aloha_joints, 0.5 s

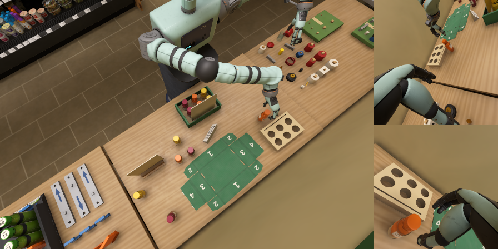R joints 114 10 -103 57 -123 80 -110, 605 90 146, -1 0 -100, 97 -26 -1, 54, tips 12 6 105, 18 73 106, 3 72 105. L joints -11 79 43 117 130 -95 14, 373 422 242, 1 0 -100, -82 57 -1, 81, tips 13 10 103, 18 -89 104, 3 -90 105. Torso joints 221. Base. Camera 670 -405 956, -30 14 -95, 58 81 -6
[-0.189, 1.381, 0.754, 2.042, 2.277, -1.660, 0.238, 1.00, 0.013, 0.010, 0.103, 0.018, -0.089, 0.104, 0.003, -0.090, 0.105, 1.993, 0.170, -1.801, 1.000, -2.147, 1.397, -1.920, 0.67, 0.012, 0.006, 0.105, 0.018, 0.073, 0.106, 0.003, 0.072, 0.105, 0.221, 0.000, 0.000, 0.000]

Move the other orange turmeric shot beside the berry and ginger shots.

[-0.188, 1.380, 0.753, 2.041, 2.278, -1.659, 0.238, 1.00, 0.013, 0.010, 0.103, 0.018, -0.089, 0.104, 0.003, -0.090, 0.105, 1.987, 0.097, -1.796, 0.887, -2.134, 1.392, -1.958, 0.68, 0.012, 0.006, 0.105, 0.018, 0.073, 0.106, 0.004, 0.072, 0.105, 0.221, 0.000, 0.000, 0.000]
